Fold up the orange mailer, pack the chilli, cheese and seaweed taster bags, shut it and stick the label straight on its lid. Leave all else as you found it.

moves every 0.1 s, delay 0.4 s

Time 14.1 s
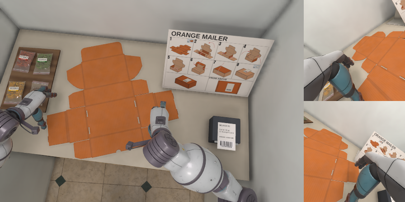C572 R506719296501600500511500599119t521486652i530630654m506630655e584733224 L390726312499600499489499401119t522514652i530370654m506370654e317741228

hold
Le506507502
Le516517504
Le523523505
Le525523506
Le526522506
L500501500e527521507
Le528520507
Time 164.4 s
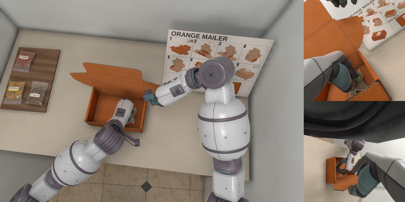C572 R507689322469584544418500443044t521526653i530590655m506590654e561692220 L474745315503598521485521403002t518457652i530436655m506432653e379739220

hold
hold
hold
hold
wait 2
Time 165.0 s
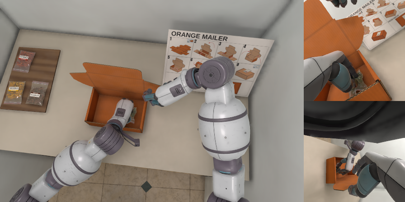C572 R507689322469584544418500443044t521526653i530590655m506590654e561692220 L474745315503598521485521403002t518457652i530436655m506432653e379739220

hold
hold
hold
hold
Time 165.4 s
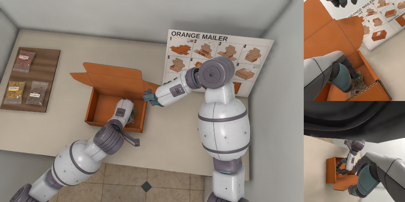C572 R507689322469584544418500443044t521526653i530590655m506590654e561692220 L474745315503598521485521403002t518457652i530437654m506431654e379739220

hold
hold
hold
hold
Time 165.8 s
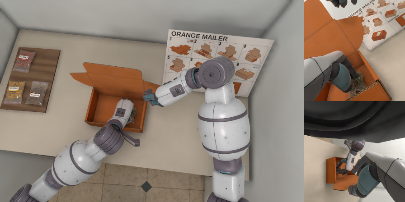C572 R507689322469584544418500443044t521526653i530590655m506590654e561692220 L474745315503598521485521403002t518457652i530437655m506431654e379739220

Lt504493498i500504498m499500500
L500499500t504508501i500487502m499486502
Lt503524501i500465502m499472501
L500500500t502529501i500466500m500476500
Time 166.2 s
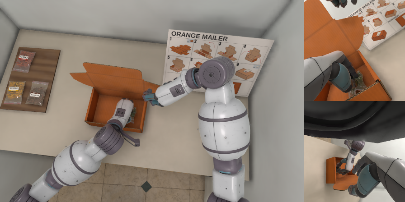C572 R507689322469584544418500443044t521526653i530590655m506590654e561692220 L474745315503598521485521403002t518457652i530437655m506432654e379739220

L500501500t500523500i500475498m501480499
L500497499501499500500i500485497m501484499
L499476497504497499500t500504500i500489498m501487499
L497455494507496499500m500490499
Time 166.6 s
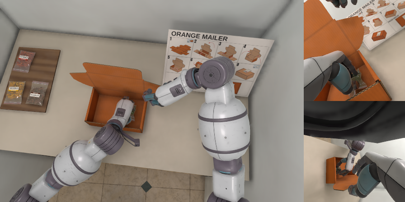C572 R507689322469584544418500443044t521526653i530590655m506590654e561692220 L474745315503598521485521403035t521470653i530415657m505413655e379739220

L486449496507495499500m500496499e495491509
L472458499505494500500i500499500m500501500e487491509
L458472505501494501500i500502501m500503501e479492506
L448485509497494502500i500503501m500504501e473492503
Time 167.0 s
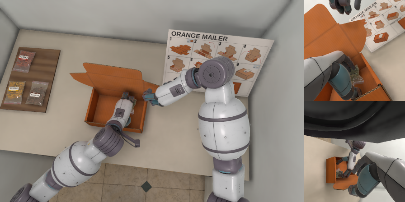C572 R507689322469584544418500443044t521526653i530590655m506590654e561692220 L474738315504597525488525404073t521487653i530394654m506392654e379739220

L443493511495495503500i500504501m500505500e469492501
L443496510495495504500m500505500e469492500
L444498510495495503500i500502500e469492499
L444498511494496503500m499503500
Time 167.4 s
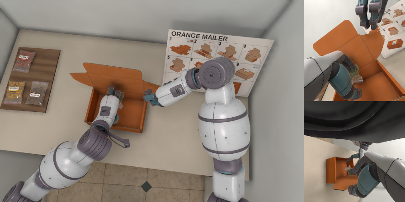C572 R507689322469584544418500443044t521526653i530590655m506590654e561692220 L460722315501595530496530405074t521487653i530394654m506392654e374736223

L444500512494496503500i500501500m499502500
L444500512495495503500m499502500
L444501514495496503500e471488498
L445500516495497503500e472486499
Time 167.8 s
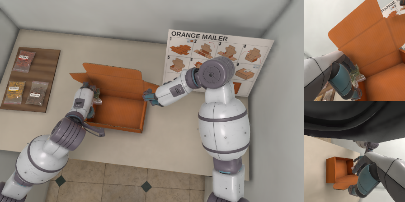C572 R507689322469584545418500443044t521526653i530590655m506590654e561692220 L435720319495597522502522403069t521487653i530397654m506397654e360732223

L446500520495497502500e475486499
L448502523496498501500e478487499
L450503527497499501500e480487500
L452504530497500501500m501500500
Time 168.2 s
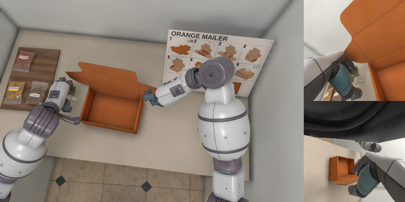C572 R507689322469584545418500443044t521526653i530590655m506590654e561692220 L410721324490599514507514401068t521487653i530398654m505398654e348728221

L454504534498501500500
L456504537499502499500i501499501
L459506540500503498500
L461506542501504498500i500499500
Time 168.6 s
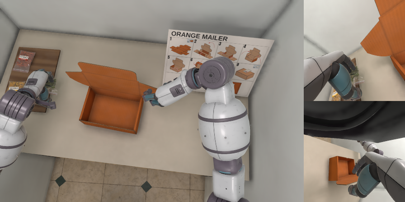C572 R507689322469584545418500443044t521526653i530590655m506590654e561692220 L387722335488599507509508401068t521487653i530398654m505398655e338722221

L463506544501504498500m499500500
L464506545501504498500i499500500
L465506545501504498500
L465507544501504498500i500501500
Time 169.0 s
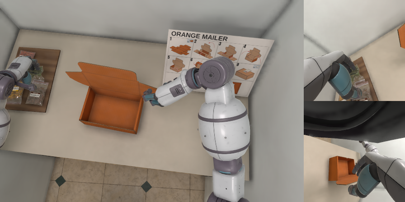C572 R507689322469584545418500443044t521526653i530590655m506590654e561692220 L368724351491599505506505400068t521487653i530397655m506398655e334716224

L467506541501504498500
L470506538501504498500
L479516528m500500499
L492531513i501499499
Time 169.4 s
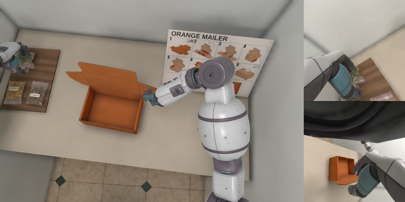C572 R507689322469584545418500443044t521526653i530590655m506590654e561692220 L352727370494600504500504400069t521487653i529398655m505397655e337706233

L500533502
L501516500
Li500499500m501502500
hold
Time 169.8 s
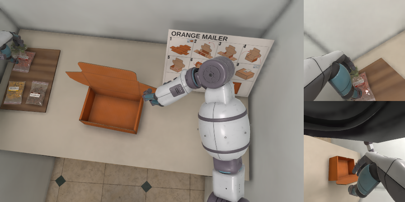C572 R507689322469584545418500443044t521526653i530590655m506590654e561691220 L340732384498600504495504400068t521487653i529398655m505397654e344692244

hold
L501501500i500500501
hold
Lt500498500i500503500m499502500
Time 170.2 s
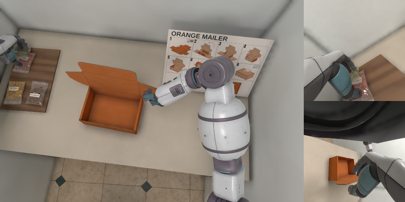C572 R507688322469584545418500443044t521526653i530590655m506590654e561691220 L340739384497600505496505400069t521487653i530398654m506397654e345695243

L500501501t500495500i500505500m499505500
L501502502i500505500
L501502503t500496500i500505500m500505500
L501502504t500496500i500505500m500505500
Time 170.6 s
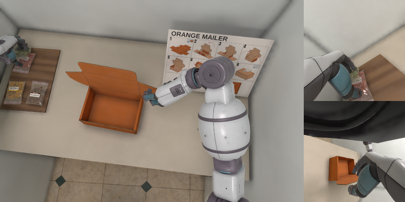C572 R507689322469584544418500443044t521526653i530590655m506590654e561692220 L340739384497600505495505400068t521487653i530398655m506398654e345695243

L501502503t500496500i500505500m500505500
L501503502t500496500i500505500m500505500
L500503502t500496500i500505500m500505500
L500502503t500496500i500505500m500505500
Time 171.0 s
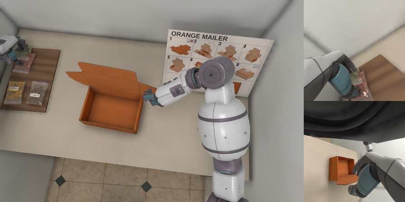C572 R507689322469584544418500443044t521526653i530590655m506590654e561692220 L340739385497600505496505400058t521482653i530404655m506403654e346694244

L500502502t500496500i500505500m500505500
Lt500495500i500505500m500505500
Lt500495500i500505500m500505500
Lt500495500i500505500m500505500
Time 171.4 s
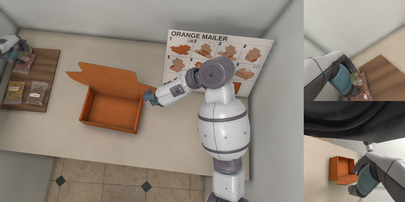C572 R507689322469584544418500443044t521526653i530590655m506590654e561692220 L341741386497600505495505400047t521477653i530410655m506409654e347693245

Lt500495500i500505500m500505500
Lt500495500i500505500m500505500
Lt500494500i500505500m500505500
Lt500494500i500506500m500505500
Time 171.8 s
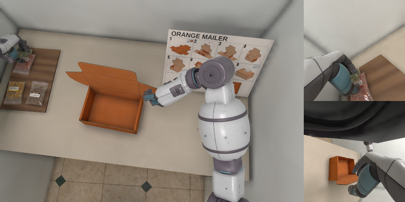C572 R507689322469584544418500443044t521526653i530590655m506590654e561692220 L341741387497600505495505400037t521473654i530416655m506414654e348692245

Lt500494500i500506500m500506500
Lt500494500i500506500m500506500
Lt499493500i500506500m500506500
Lt499493499i500507499m500506499
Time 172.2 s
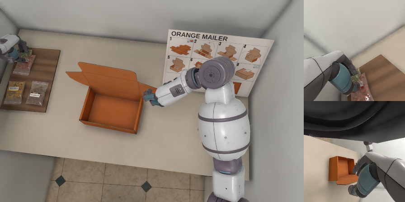C572 R507689322469584544418500443044t521526653i530590655m506590654e561692220 L341741387497600505495505400027t522467654i530422655m506419655e348692245

Lt500492499i500507499m500507499
Lt500492499i500507499m500507499
Lm500506499
Lt500498499i500507499m500507499
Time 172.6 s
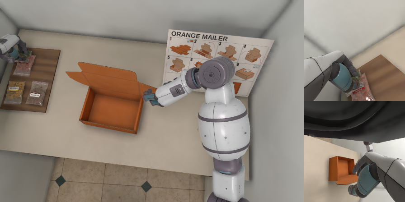C572 R507689322469584544418500443044t521526653i530590655m506590654e561692220 L341741387497600505496505400015t521462654i530428655m505424655e348692245

Li500507499m501502499
Lt500495499i500504499m501502499
Lt501489498i500504498m501503499
Lt501484496i499506497m500505498
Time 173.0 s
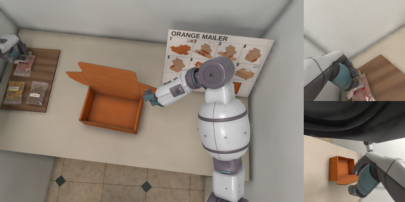C572 R507689322469584544418500443044t521526653i530590655m506590654e561692220 L341741387497600505496505400007t521458654i530432655m505429655e348692246

Lt501483495i499508496m500506497
L500497500i499509496
L500491500
L501479498
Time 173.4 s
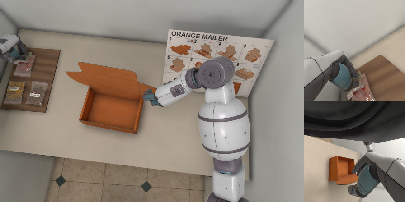C572 R507689322469584544418500443044t521526653i530590655m506590654e561692220 L341741387497600505496505400006t521458654i530434655m506430655e348692245

L505464494
L509453490
L511450489
L508461491e490493499
